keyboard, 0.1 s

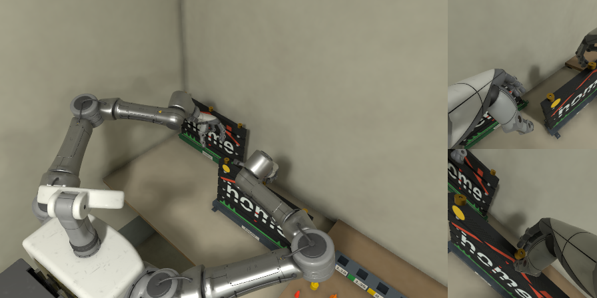R 193 943 831, 1 100 -1, 54 1 84, 28, tips 15 28 134, 26 72 135, 7 73 135, -11 44 72. L -7 891 1012, 15 97 -21, -81 0 -59, 68, tips 12 -9 134, 26 -93 136, 7 -93 136, -11 -44 71. Base. Camera 1270, 3 68 74, 100 -4 0

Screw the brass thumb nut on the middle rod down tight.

R> q4 x1
